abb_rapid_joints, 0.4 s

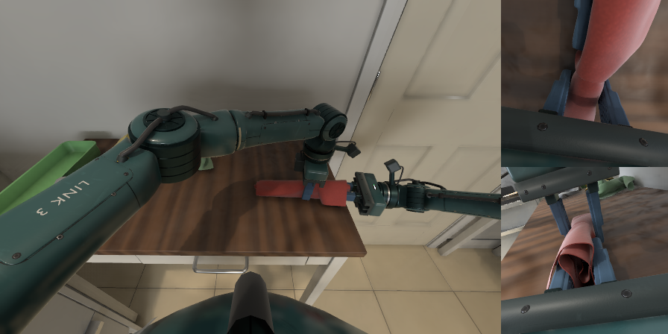R joints 83 61 -124 85 22 61 45, 466 -207 880, 18 98 -6, 98 -18 -1, 19. L joints 90 -18 -100 50 96 -82 -32, 475 -152 870, 2 0 -100, -99 17 -2, 33. Torso joints 343. Base. Head 0 42. Camera 113 0 1278, 74 0 -67, 0 -100 0
T_ROB_R: MoveAbsJ [83.1,60.5,-124.5,84.7,22.3,61.5,45.1], vmax, fine, tool0;
T_ROB_R: g_MoveTo 18.7;
T_ROB_L: MoveAbsJ [90.2,-18.1,-100.2,49.8,95.7,-82.1,-32.1], vmax, fine, tool0;
T_ROB_L: g_MoveTo 33.5;
Set_torso [343.2];
Set_base [0.0,0.0,0.0];
Set_head [0.0,41.9];

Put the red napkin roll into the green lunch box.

T_ROB_R: g_MoveTo 13.1;
T_ROB_L: MoveAbsJ [90.2,-18.2,-100.1,49.5,95.7,-82.2,-32.3], vmax, fine, tool0;
T_ROB_L: g_MoveTo 30.5;
Set_base [0.1,0.2,0.0];
